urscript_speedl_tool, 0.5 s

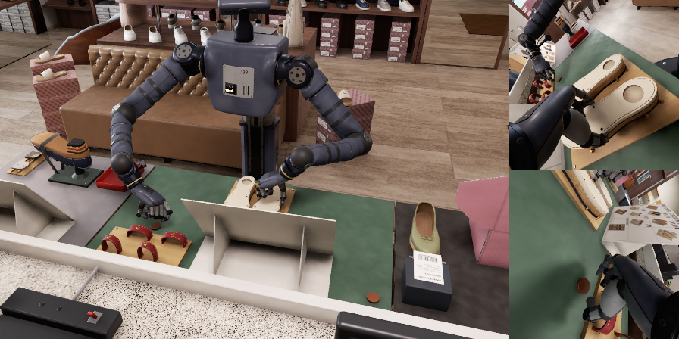R -353 958 1152, -7 96 -28, 96 -1 -26, 30, tips 16 16 107, 16 78 108, 6 44 74, -10 41 66, -21 39 60. L 43 927 1229, -1 100 -2, 96 1 -29, 44, tips 16 -6 125, 15 -85 125, 6 -45 62, -10 -43 56, -22 -42 51. Camera 988, -1 55 84, 100 1 0

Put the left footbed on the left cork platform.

speedl(in_tool([0.000, 0.000, 0.000, 0.00, 0.00, 0.00]), a=5) # right
rq_move(175) # right
set_thumb([0.000, 0.000, 0.000]) # right
set_index([0.000, 0.000, 0.000]) # right
set_middle([0.000, 0.000, 0.000]) # right
set_ring([0.000, 0.000, 0.000]) # right
set_little([0.000, 0.000, 0.000]) # right
speedl(in_tool([0.000, 0.001, 0.004, 0.00, 0.00, 0.00]), a=5) # left
rq_move(133) # left
set_thumb([-0.002, 0.059, 0.006]) # left
set_index([-0.004, -0.057, 0.008]) # left
set_middle([0.000, 0.000, 0.000]) # left
set_ring([0.000, 0.000, 0.000]) # left
set_little([0.000, 0.000, 0.000]) # left
